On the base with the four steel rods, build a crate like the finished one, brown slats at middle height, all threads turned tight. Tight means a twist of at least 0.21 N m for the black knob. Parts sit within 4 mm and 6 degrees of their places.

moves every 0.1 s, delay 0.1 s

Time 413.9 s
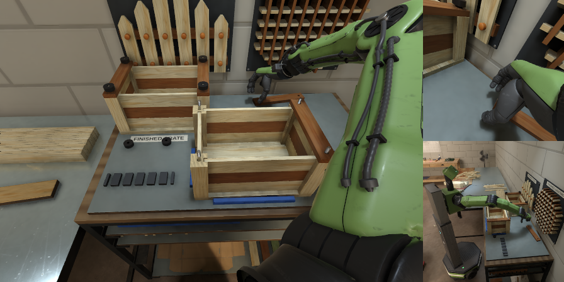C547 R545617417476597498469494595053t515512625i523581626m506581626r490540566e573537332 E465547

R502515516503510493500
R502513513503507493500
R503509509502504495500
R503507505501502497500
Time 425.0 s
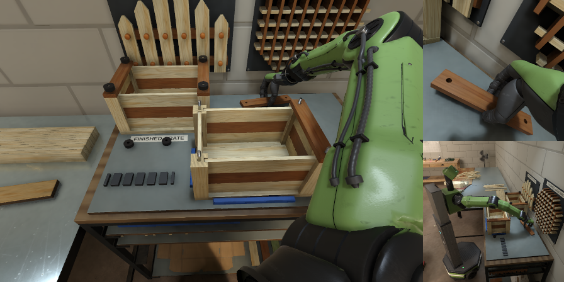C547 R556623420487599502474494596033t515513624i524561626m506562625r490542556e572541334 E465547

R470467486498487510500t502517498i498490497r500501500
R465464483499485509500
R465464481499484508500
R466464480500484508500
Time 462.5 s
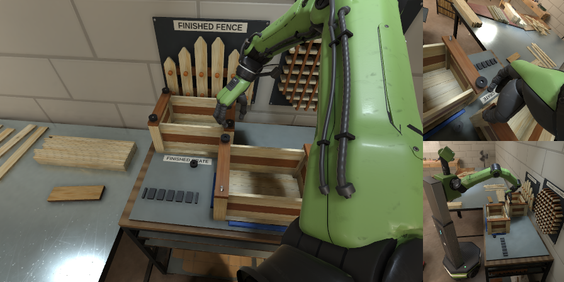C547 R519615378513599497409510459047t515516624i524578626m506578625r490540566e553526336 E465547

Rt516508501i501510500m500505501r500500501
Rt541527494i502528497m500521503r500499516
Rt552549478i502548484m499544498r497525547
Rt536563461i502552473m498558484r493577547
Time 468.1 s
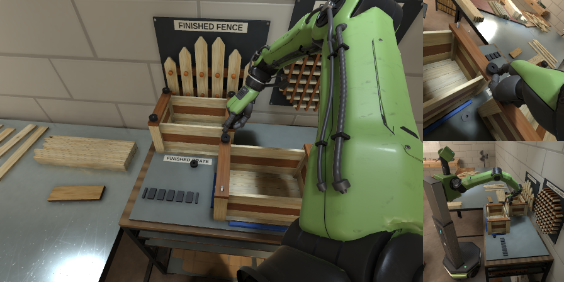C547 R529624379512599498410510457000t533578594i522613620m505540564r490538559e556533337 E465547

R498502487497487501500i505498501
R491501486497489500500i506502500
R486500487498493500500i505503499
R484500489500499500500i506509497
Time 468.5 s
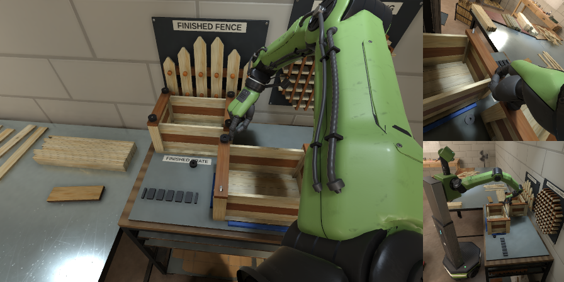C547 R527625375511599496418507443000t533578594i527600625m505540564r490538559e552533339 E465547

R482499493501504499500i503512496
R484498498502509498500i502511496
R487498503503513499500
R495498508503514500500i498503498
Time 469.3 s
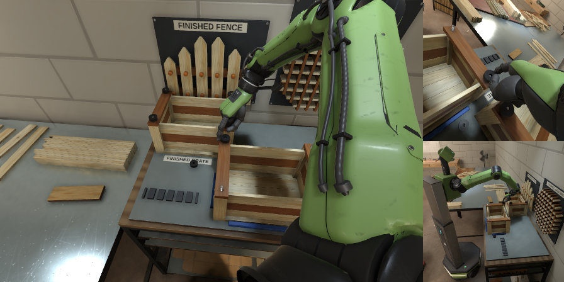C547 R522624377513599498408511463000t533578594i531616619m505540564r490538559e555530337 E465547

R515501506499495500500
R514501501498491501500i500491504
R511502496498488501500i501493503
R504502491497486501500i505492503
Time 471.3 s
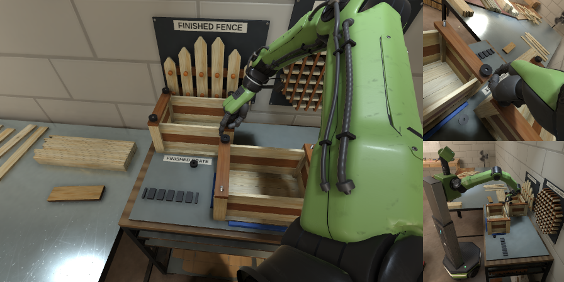C547 R524624380513599499405512471000t533578594i528610621m505540564r490538559e557530336 E465547

hold
R507500502499497500500
R515500503498493500500
R515501499498487501500
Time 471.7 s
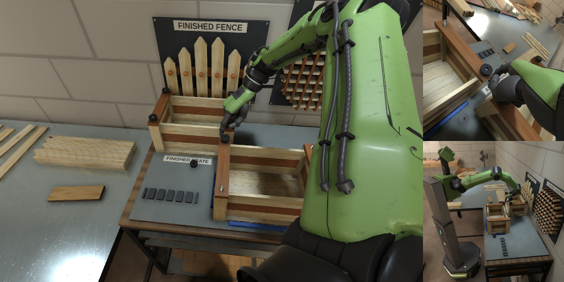C547 R525624380513599498406512469000t533578594i528610621m505540564r490538559e557531337 E465547

R509502494497483501500
R501502490497484501500
R495501488497487501500i501500500
R490500487498490500500
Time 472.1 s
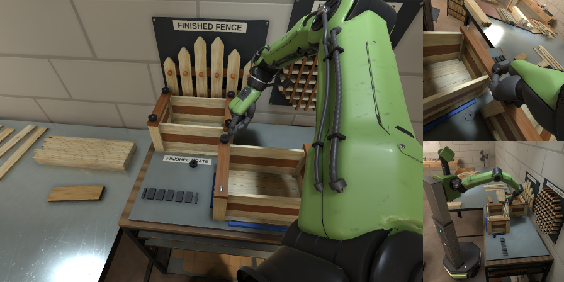C547 R529625378511599497415508448000t533578594i527606623m505540564r490538559e554533338 E465547

R486500487498494500500i502505498
R484500489500500499500i501506498
R483498493501506499500i499507498
R485498499503510499500i499508497
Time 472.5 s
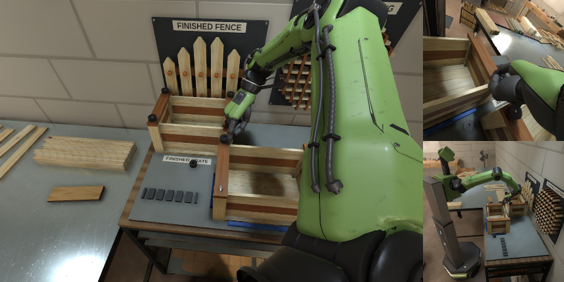C547 R524625373512599496418507443000t533578594i532605623m505540564r490538559e552531338 E465547

R489498504503513499500i498508497
R496498508503514499500i497505498
R502499510502513500500i497500500
R507499511502509500500i498497501
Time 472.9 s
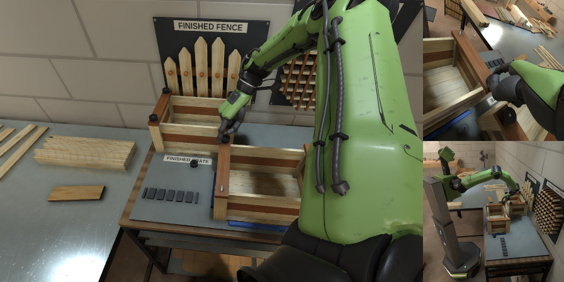C547 R521624375513599498410511458000t533578594i530614619m505540564r490538559e555529337 E465547

R510499510501505500500i499496502
R513500508500500500500i501497501
R515501506499496500500i501496502
R514501502498491501500i502494502
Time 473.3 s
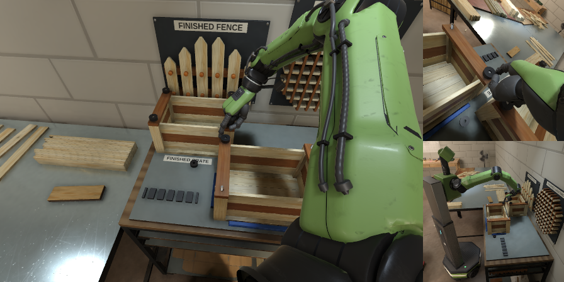C547 R526624379513599498408511463000t533578594i527615619m505540564r490538559e557531337 E465547

R511501496498488501500
R504501491497486501500i505494503
R497502487497486501500i506497501
R491501487498489500500i505500500
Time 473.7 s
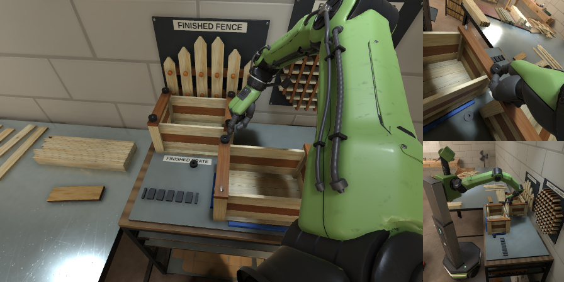C547 R529624378511599497414508449000t533578594i527605623m505540564r490538559e554533338 E465547

R487501488498493500500i503502500
R485500491500499500500i501503499
R484499493501505499500i499508498
R486498498502510499500i500508497
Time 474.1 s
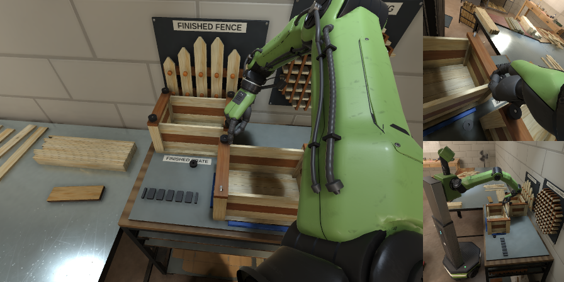C547 R524625373511599497418508443000t533578594i532602624m505540564r490538559e552531338 E465547

R489498502503512499500i499505498
R496498507502513499500i498504498
R502499510502512500500i497502499
R507499512502509500500i497501500
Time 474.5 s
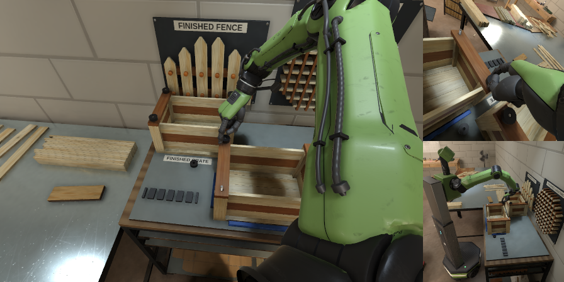C547 R521624375513599497410511458000t533578594i533612620m505540564r490538559e555529337 E465547

R511500511501505500500i496499501
R514500508500500500500i496498501
R515501506499495500500
R513501501498491501500i500495502
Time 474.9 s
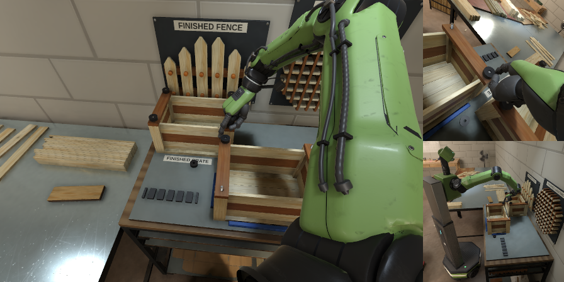C547 R525624379513599498407511464000t533578594i527617619m505540564r490538559e557531337 E465547

R510502496498488501500i501495502
R504502491497486501500i503494502
R498502487497486500500i505496502
R492501486497489500500i506500500
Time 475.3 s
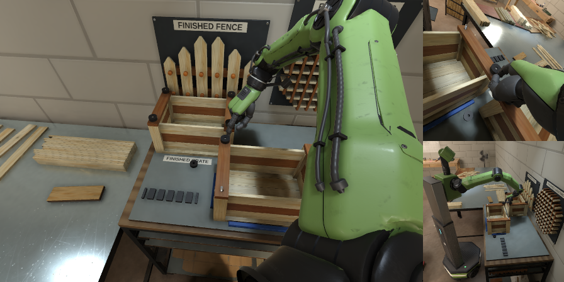C547 R529624377511599497414508449000t533578594i523605622m505540564r490538559e554533338 E465547

R487500487498493500500i505504499
R484500488500498500500i505505499
R482499492501504499500i503508498
R484498497502509499500i501509498
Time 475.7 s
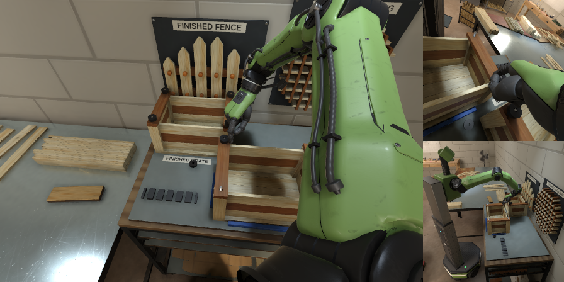C547 R524625373511599496418507443000t533578594i532600624m505540564r490538559e552531338 E465547

R487498503503513499500i498509497
R494498508503514499500i496508497
R501499511502513500500i495506498
R506500511501510500500
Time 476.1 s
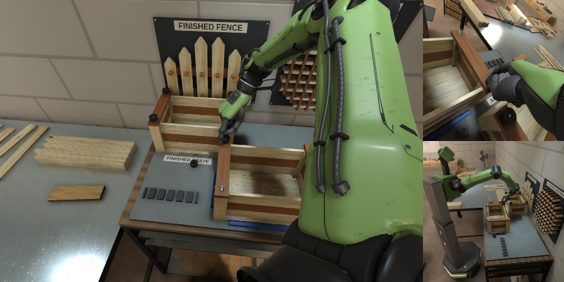C547 R521624375513599498410511458000t533578594i532612620m505540564r490538559e555529337 E465547

R507499510501507500500i497501500
R506499509501506500500i499496501
R504500508501506500500i499495502
hold
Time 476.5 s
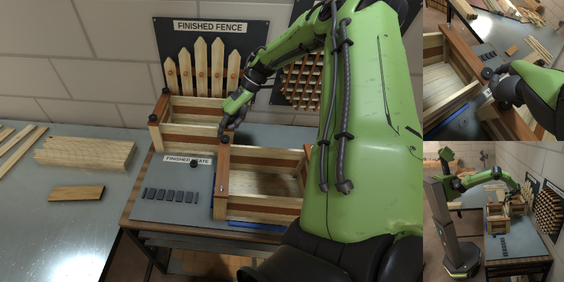C547 R524624379513599498406512469000t533578594i529612620m505540564r490538559e557530337 E465547

hold
R499500500500500500500
R499499500
hold
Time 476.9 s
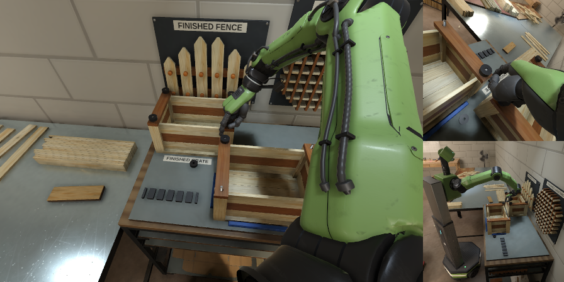C547 R524624380513599498405512471000t533578594i528610622m505540564r490538559e557530337 E465547

R500497501500499500500
R499494501500498500500
R498489502499496500500
R498485502499495500500
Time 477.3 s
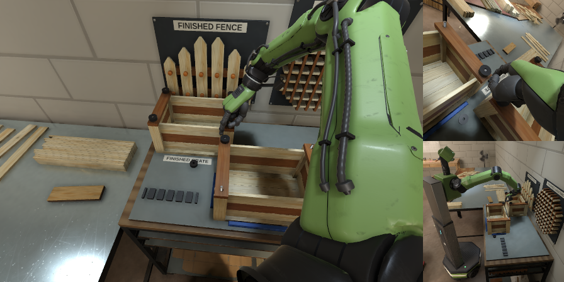C547 R524623380513599498405512470000t533578594i528610622m505540564r490538559e557530336 E465547

R498483502499494500500
R498484502499495500500
R499490501499497500500
hold
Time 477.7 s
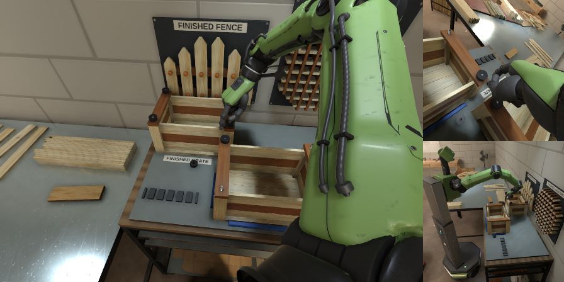C547 R523615381513599498408511462000t533578594i528610622m505540564r490538559e554527336 E465547

hold
R500500500
hold
Rt499494508i500499500m500499504
Rt497473524i498498502m500500523r500500501
Rt490436531i496497502m500526552r500501504
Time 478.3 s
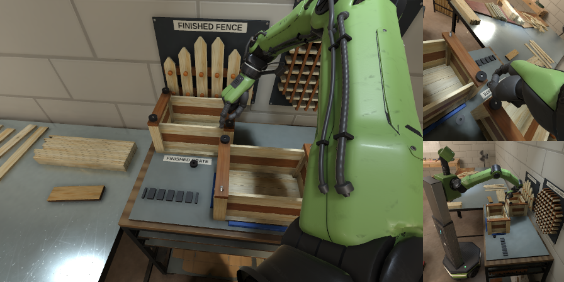C547 R523615381513599498408511461000t533574599i528609622m505539567r490538559e554527336 E465547

Rt487426521i496496502m501559554r501501505
Rt486440506m501558535r501501505
Rt490466496m501542509r500501504
Rt495485496m500519500
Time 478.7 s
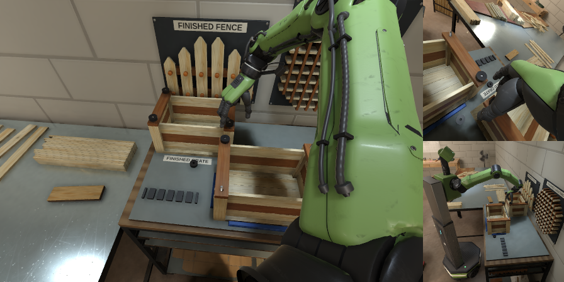C547 R523615381513599498408511461087t519498626i524606624m506594626r491539564e554527336 E465547

Rt498494498
hold
hold
hold
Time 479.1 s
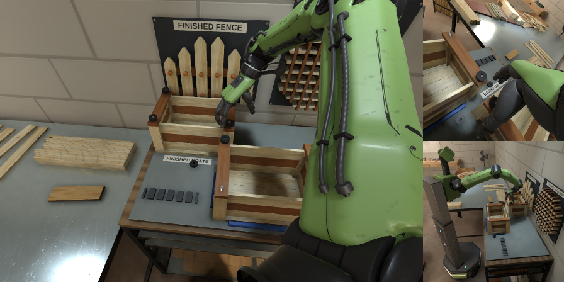C547 R523615381513599498408511461096t515488623i524606624m506607625r490540566e554527336 E465547

R499500499500499500500t500502501i500499501m500499500
R498500497500496501500t500514502i500486502m500491500
R496501495501493501500t500516501i500484501m500488500
R494502493501491501500t500512500m500488500
R493502491500489501500t500506500i500490500m500488500
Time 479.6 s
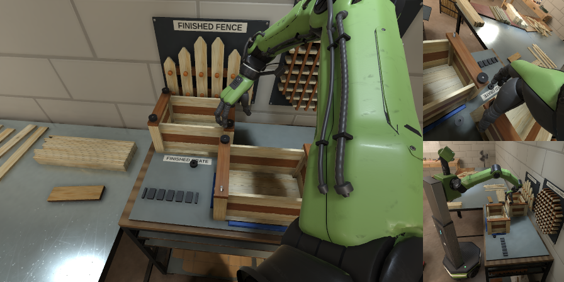C547 R522615380512599499411510455079t515500625i524591626m506597625r490540566e553527336 E465547

R493503489500486502500i500488500m500488500
R492503487500484502500t500502498m500488500
R491503486500483503500t500508499i500496500m500495500
R491503486500483503500t500510500i500498500m500495500
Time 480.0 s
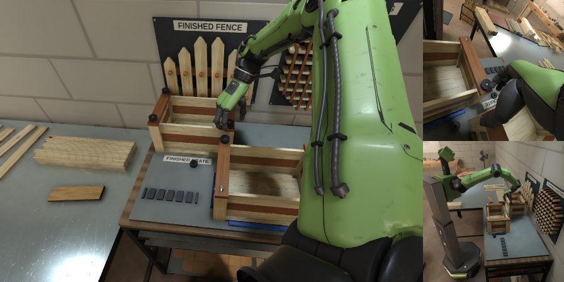C547 R518617374508600502425508435058t515507624i524579625m506582625r490540566e549526337 E465547

R492503486500484503500t500502500i500497500m500498500
R492503486499484503500t500504500i499495499m500494499r500501498
R493502487499486503500t500500499i500499500m500499500r500501500
R495501490499489503500t500506500i500499500m500498500r500500499
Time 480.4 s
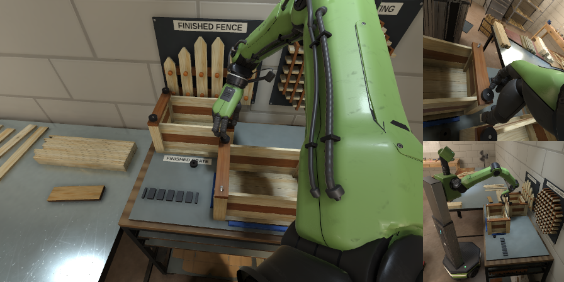C547 R514618369503600503441505419048t515513624i524575625m506577625r490541565e545525337 E465547

R496501492499491503500t500503500i500503500m501501500r500500501
R497501493499492502500i500502500
R498501495r500500501
hold
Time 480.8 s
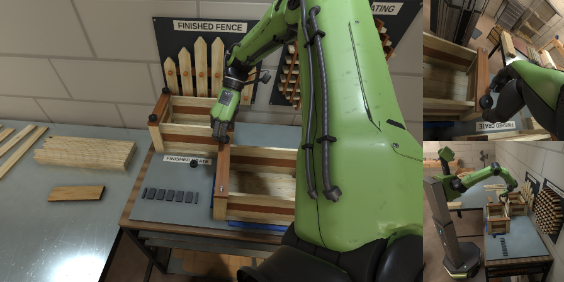C547 R513619366500600502451502413047t515516624i524578625m507578625r490540566e543525337 E465547

hold
hold
R500505501501500500500
R499511501502499500500
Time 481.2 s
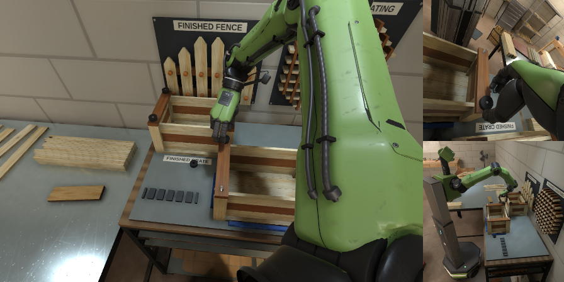C547 R513619366500600503450503413047t515516624i524578625m507578625r490540566e543525338 E465547

R499514500502499499500
R499513500502500499500
R500508499
R500503499
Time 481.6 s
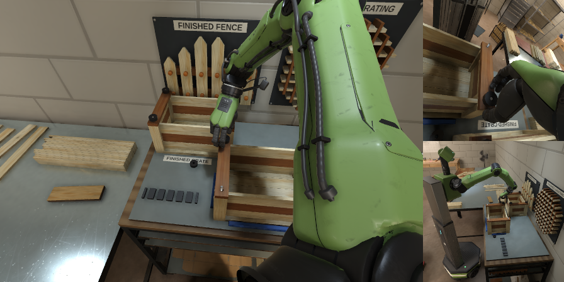C547 R513624366501600506451505413047t515516624i524578625m507578625r490540566e542527338 E465547

hold
Rt500504500i500496500m500496500
Rt500505500i500495500m500495500
Ri500495500
Rt500504500i500495500m500495500
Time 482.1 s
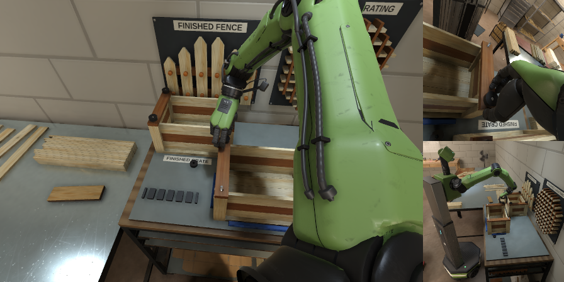C547 R513625366501600506451505413040t515520624i524574625m507574625r490540566e542527338 E465547

Rt500504500i500495500m500495500
Ri500495500m500495500
Rt500504500i500495500m500495500
Rt500504500i500495500m500495500
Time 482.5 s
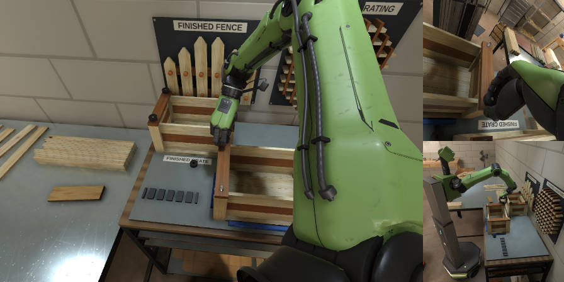C547 R513625366501600506451505413030t515524624i524568625m507568625r490540566e542527338 E465547

Rt499504500i500499500m500495500
Rt500501500i500499500m499500500
Rt501516496i499492498m499493497r500500498
Rt503530489i498484495m499487494r500500497
Rt504535485i497481493m499484492
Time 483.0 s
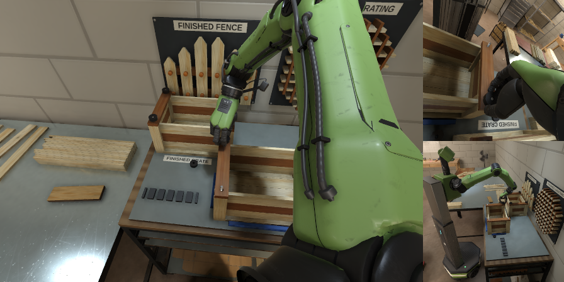C547 R513624366501600506451505413025t515526624i524566626m506566625r490540566e542527338 E465547

R500500500501503501500r500500497
R501499499502507502500t504535485i497479493m500483493r500500497
R501499499503511504500t504536484i497479492
R501499499504514505500t506538482i497477491m500482492r500500497
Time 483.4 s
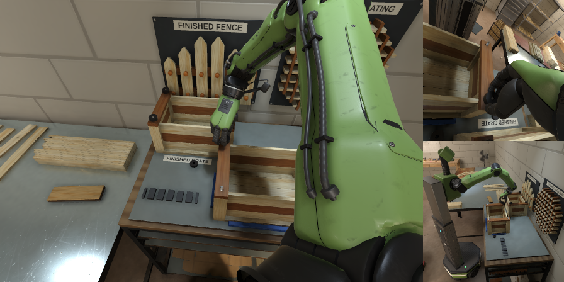C547 R513624366499600507445506417022t514528624i524566625m506564624r490540561e547526337 E465547

R500499499503516505500i497478492
R500499499502516504500m499481491r500501497
R500500500500516503500
R499499500499517501500
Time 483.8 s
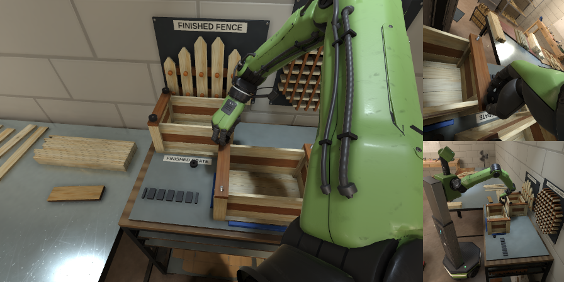C547 R513625365495599511427504431021t512529624i526565625m506565625r490541558e558526334 E465547

R499499500497517500500t509539482r500501498
R499499500496516500500
R499499501496516500500
R499499501495516500500
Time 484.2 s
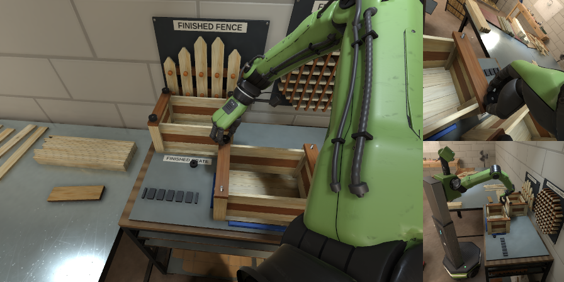C547 R513625366498600508413502451021t513529624i526564625m507565625r490542556e563527333 E465547

R499499501495516499500t510539481i495478491r500501500
R499499501494516499500
R499500501494516499500
R499499500493517500500
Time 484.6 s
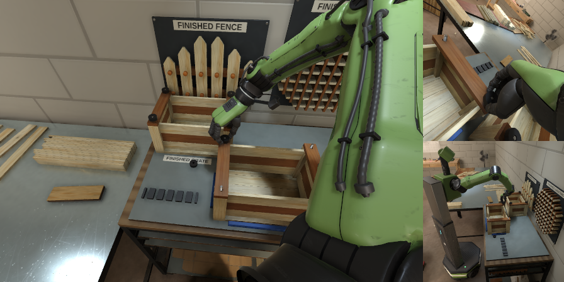C547 R513624366500600501405500470021t514529624i526565625m507564625r490543556e565527332 E465547

R500499500493517500500
R500500500492516500500
R500499500492516501500i494477490
R500499500493515501500
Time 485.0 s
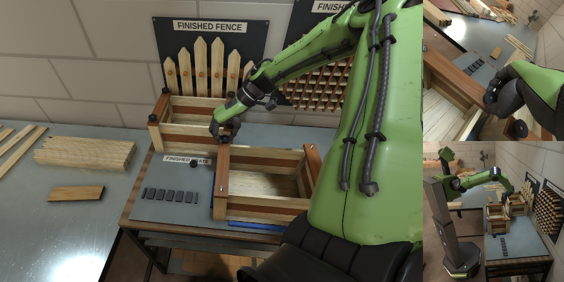C547 R513625366500599489400499497021t515529624i526565626m507564624r490543556e568529331 E465547

R499499500494511501500
R499499499496507501500
R499499499
R499499499500501500500t508539481m499483493
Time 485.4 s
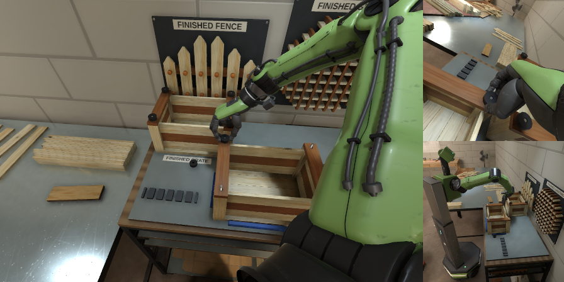C547 R513624366497598483401498511021t516528624i525565625m506563624r490543556e570529331 E465547

hold
hold
R499499498501499500500t503522493i497488496m500492497
R499499498501498500500t499500500i501500500m500501500
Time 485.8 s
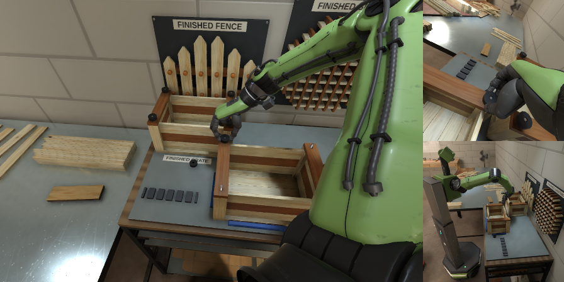C547 R513624367497598483401499512021t517528624i525565626m506562624r490543556e570529331 E465547

R499499498502496500500t499499500i500501500m500502500
R499500498503494500500t499498500i500503500m500503500
R499500498505489500500t500498500i500504500m500504500
R500500498507484500500t500494499i500507500m500508500r500499502
